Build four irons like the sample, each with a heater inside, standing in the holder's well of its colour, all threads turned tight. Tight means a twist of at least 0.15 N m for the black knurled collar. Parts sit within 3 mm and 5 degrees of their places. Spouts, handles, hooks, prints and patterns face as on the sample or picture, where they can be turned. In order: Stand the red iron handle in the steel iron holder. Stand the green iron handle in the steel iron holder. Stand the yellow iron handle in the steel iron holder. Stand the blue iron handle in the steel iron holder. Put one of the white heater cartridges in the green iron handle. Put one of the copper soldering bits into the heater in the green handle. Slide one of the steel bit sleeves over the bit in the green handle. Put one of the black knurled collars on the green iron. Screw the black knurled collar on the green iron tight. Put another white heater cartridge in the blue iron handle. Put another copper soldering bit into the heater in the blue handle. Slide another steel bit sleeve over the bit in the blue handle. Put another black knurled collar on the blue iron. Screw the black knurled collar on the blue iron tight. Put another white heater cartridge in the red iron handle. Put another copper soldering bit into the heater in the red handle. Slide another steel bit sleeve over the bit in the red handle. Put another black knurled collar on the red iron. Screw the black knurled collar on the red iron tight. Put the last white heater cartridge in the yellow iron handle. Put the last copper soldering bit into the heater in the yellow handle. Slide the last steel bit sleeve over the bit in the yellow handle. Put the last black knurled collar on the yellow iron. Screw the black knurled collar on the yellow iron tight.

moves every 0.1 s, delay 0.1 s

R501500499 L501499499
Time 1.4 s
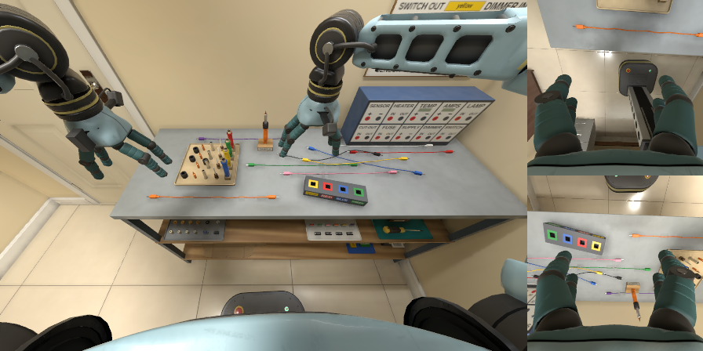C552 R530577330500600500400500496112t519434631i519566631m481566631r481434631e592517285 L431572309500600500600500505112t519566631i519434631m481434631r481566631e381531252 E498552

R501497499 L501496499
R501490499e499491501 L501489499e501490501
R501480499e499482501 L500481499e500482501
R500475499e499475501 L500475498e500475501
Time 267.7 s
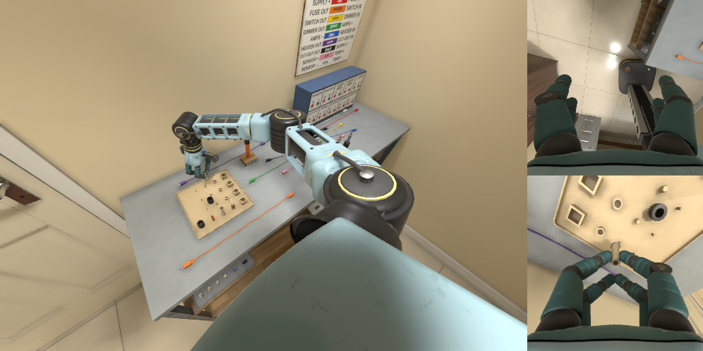C549 R442630364490599503471500404006t519490631i519512631m481506629r481493629e522566342 L394573227501600500562500579112t519566631i519434631m481434631r481566631e405531152 E448550

R556470511
R560472511
R562475511499500499500
R562476512
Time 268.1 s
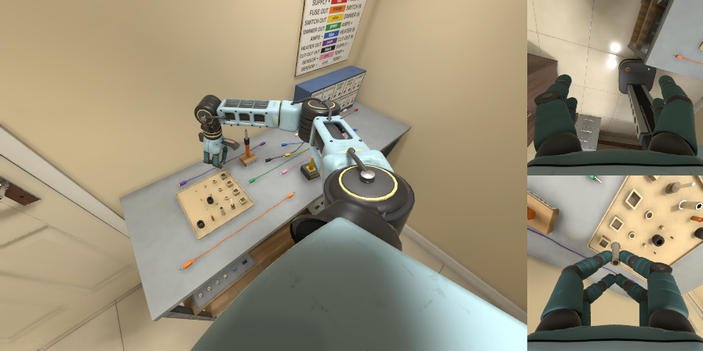C549 R463619368490599503471500404006t519490631i519512631m481506629r481493629e542561344 L394573227501600500562500579112t519566631i519434631m481434631r481566631e405531152 E448550

R563478512
R564478512
R564479512
R564480512
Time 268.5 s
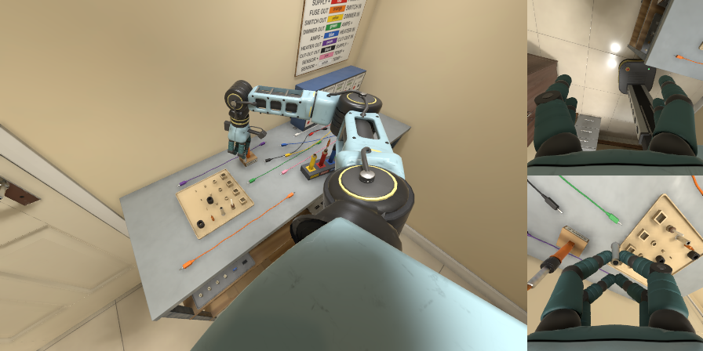C549 R485611373490599503471500404006t519490631i519512631m481506629r481493629e561556340 L394573227501600500562500579112t519566631i519434631m481434631r481566631e405531152 E448550

R564481512
R564482512
R564482512
R564482512
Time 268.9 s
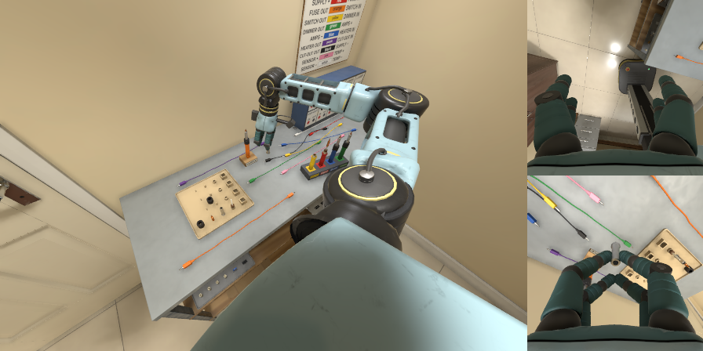C549 R508605377490599503471500404006t519490631i519512631m481506629r481493629e576551331 L394573227501600500562500579112t519566631i519434631m481434631r481566631e404531152 E448550

R564483512500500498500
R564484511e524493477
R564485511e521496478
R563486511e519497478
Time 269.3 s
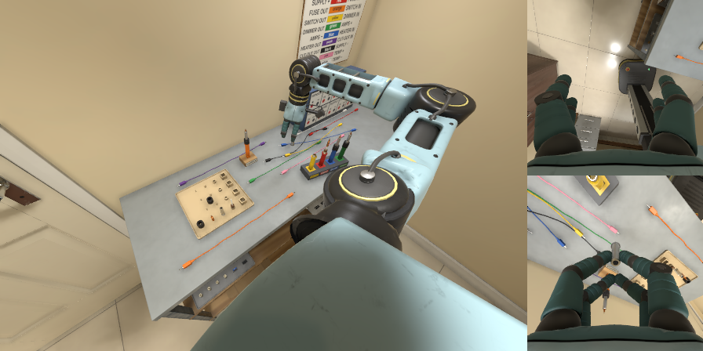C549 R531599382491600503471500404006t519490631i519512631m481506629r481493629e586547322 L393573227501600500562500579112t519566631i519434631m481434631r481566631e404531152 E448550

R561488511e514497483
R557490510
R550492509
R543494507500500499500
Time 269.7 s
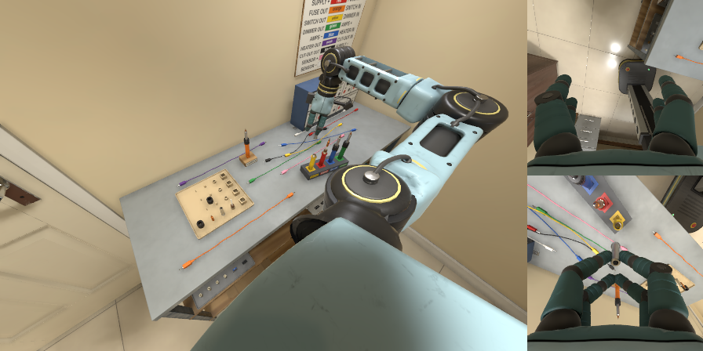C549 R552595386491600502471500404006t519490631i519512631m481506629r481493629e590546316 L393573227500600500562500579112t519566631i519434631m481434631r481566631e404531152 E448550

R534498506
R526501504
R516504502
R508505500
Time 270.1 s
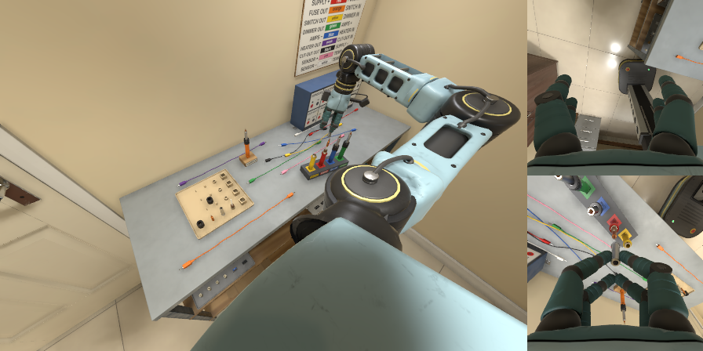C549 R562596388492600502471500404006t519490631i519512631m481506629r481493629e591546315 L393573227500600500562500579112t519566631i519434631m481434631r481566631e404531152 E448550

hold
hold
R500500499
hold
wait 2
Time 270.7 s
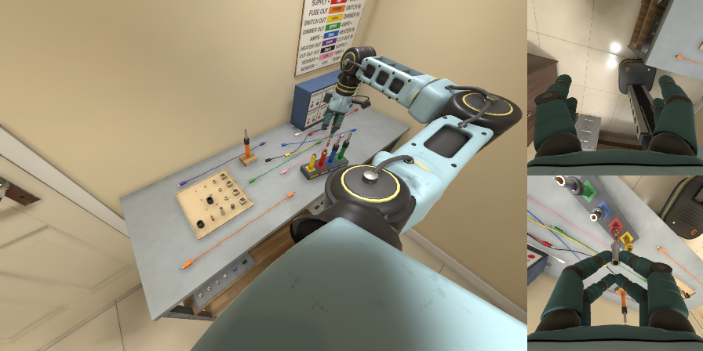C549 R563597389492600502471500404006t519490631i519512631m481506629r481493629e591546315 L393573227500600500562500579112t519566631i519434631m481434631r481566631e404531152 E448550

hold
R500499498
R499498497
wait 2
R500499499
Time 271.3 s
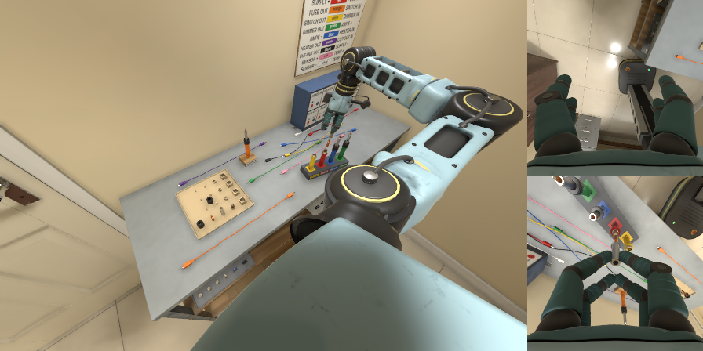C549 R563597388492600502471500404006t519490631i519512631m481506629r481493629e592546314 L393573227500600500562500579112t519566631i519434631m481434631r481566631e404531152 E448550

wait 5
R500500498
R500501498
R501502498
R501502498
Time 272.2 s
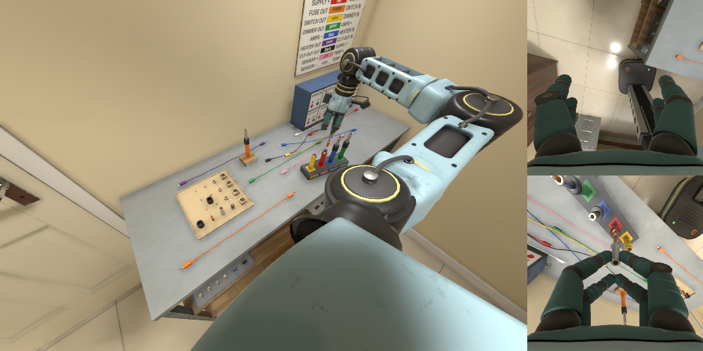C549 R563597388492600502471500404006t519490631i519512631m481506629r481493629e592546314 L393573227500600500562500579112t519566631i519434631m481434631r481566631e404531152 E448550

R500502498
R500504498
R500507499
R500512499
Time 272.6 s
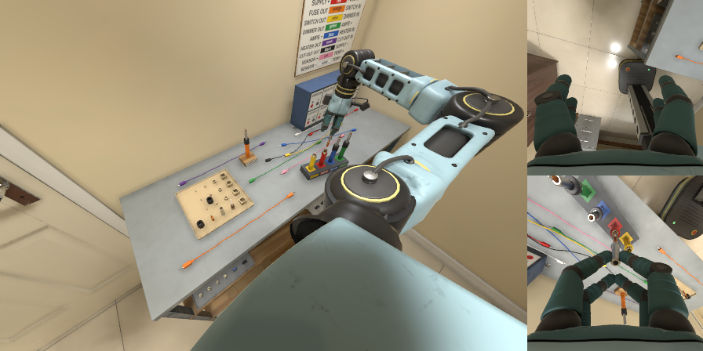C549 R563599388492600502471500404006t519490631i519512631m481506629r481493629e592546314 L393573227500600500562500579112t519566631i519434631m481434631r481566631e404531152 E448550

R500517499
R500521498
R501522498e501505499
R501522498t500506498i500489496m500495498r500505498
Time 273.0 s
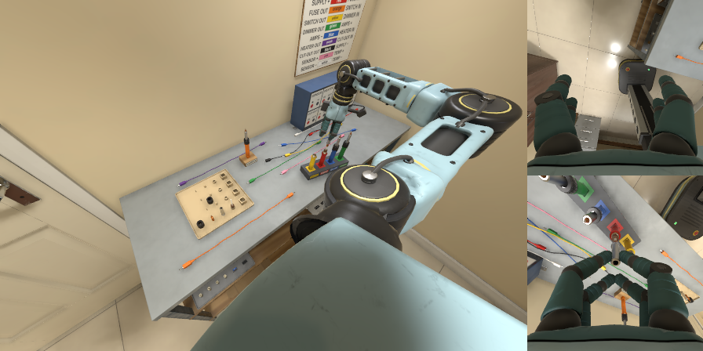C549 R563607388492600502471500404006t519490631i519512631m481506629r481493629e592546314 L393573227500600500562500579112t519566631i519434631m481434631r481566631e404531152 E448550

R500520499t500502499i500496499m500498499r500502499
R500516499t500499500i500501500m500501500r500499500
R500509499t500497500i500503500m500503500r500497500
Rt500495500i500505500m500505500r500495500
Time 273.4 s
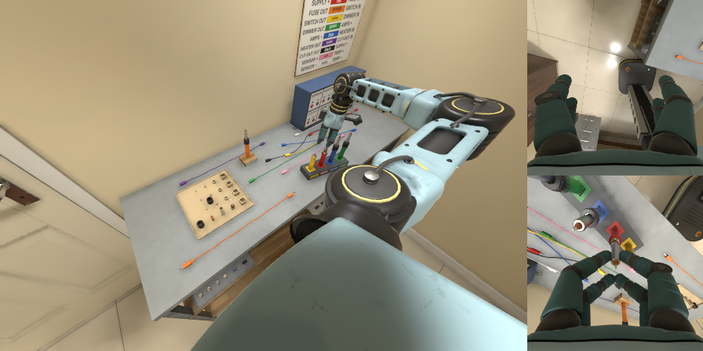C549 R563613388492600502471500404010t519488631i519514631m481507629r481492629e591547315 L393573227500600500562500579112t519566631i519434631m481434631r481566631e404531152 E448550

Rt500493500i500506500m500508501r500493501
Rt500495500i500503500m500508502r500493502
Rt500498500m500506502
Rm500504501r500496501
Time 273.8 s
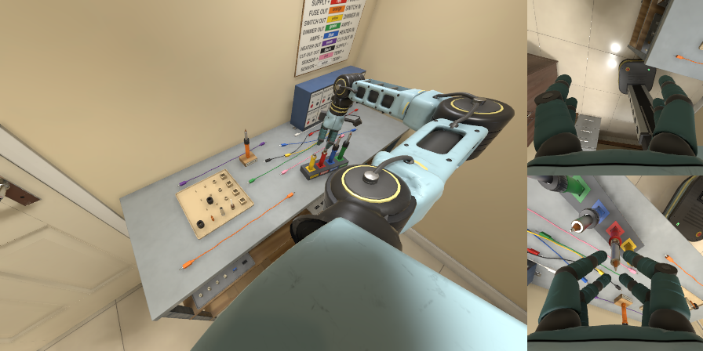C549 R563613388492600502471500404020t519482631i519518631m481515630r481485630e591547315 L393573227500600500562500579112t519566631i519434631m481434631r481566631e404531152 E448550

R500496499
R500490499t500495500i500505500m500507501r500493501
R501482498t500493500i500507500m500508501r500492501
R500475497m500507500r500493500
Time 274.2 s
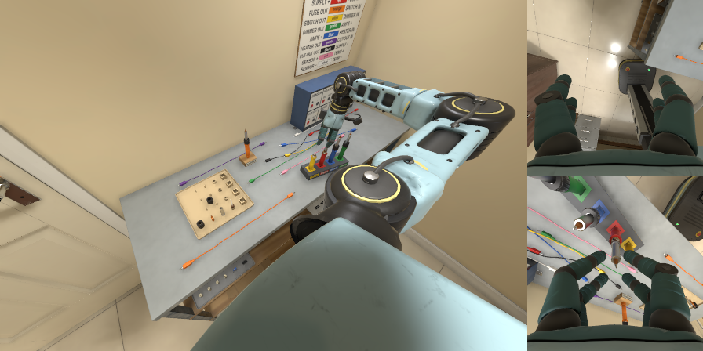C549 R563610388492600502471500404027t519478631i519521631m481521631r481479631e592547314 L393573227500600500562500579112t519566631i519434631m481434631r481566631e404531152 E448550

R494474495r500496500
R485478491501499501500
R473485484501498501500
R462492477500497502500e502501497
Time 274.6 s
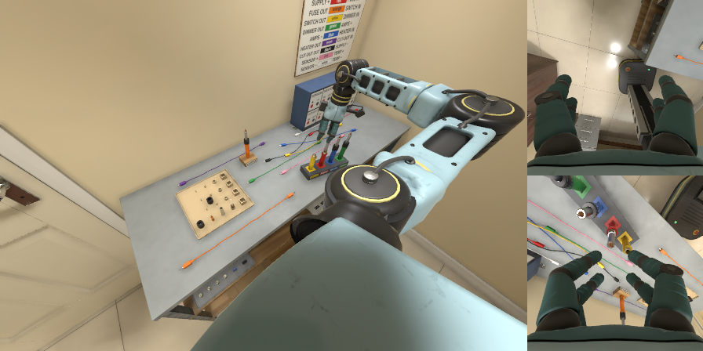C549 R558603385491600503472501404034t519475631i519525631m481525631r481475631e592546313 L393573227500600500562500579112t519566631i519434631m481434631r481566631e404531152 E448550

R454498471500497502500e502502497
R449503468500496502500e501503499
R446507467500496502500
R445510467500496503500
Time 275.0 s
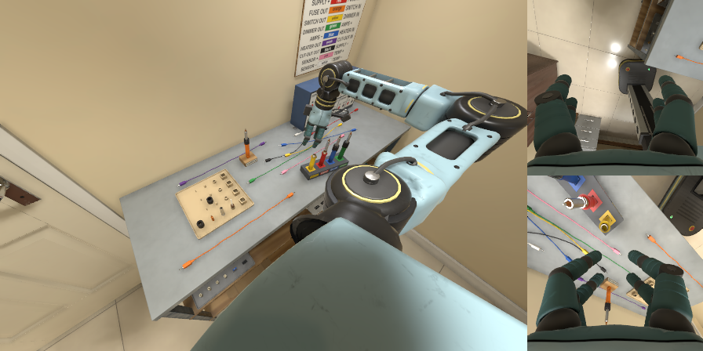C549 R540603375490599504476501403034t519475631i519525631m481525631r481475631e593546313 L393573227500600500562500579112t519566631i519434631m481434631r481566631e404531153 E448550

R445512466500496503500
R445513466500496503500
R446514466500496503500
R446514467500496503500
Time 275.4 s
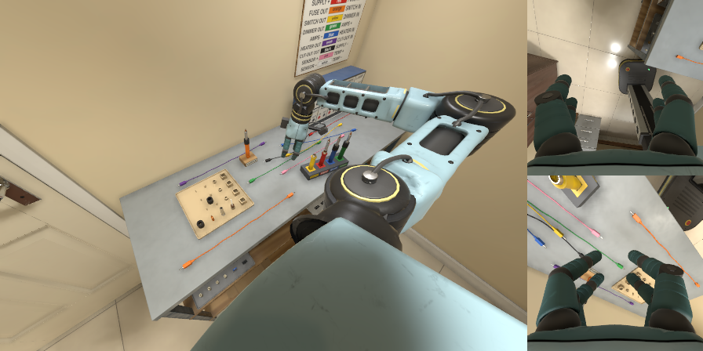C549 R520608363487599504481501402034t519475631i519525631m481525631r481475631e590546317 L393573227500600500562500579112t519566631i519434631m481434631r481566631e404531153 E448550

R446516467499495503500
R446516467499495503500
R447517468500496503500
R447518468500496503500
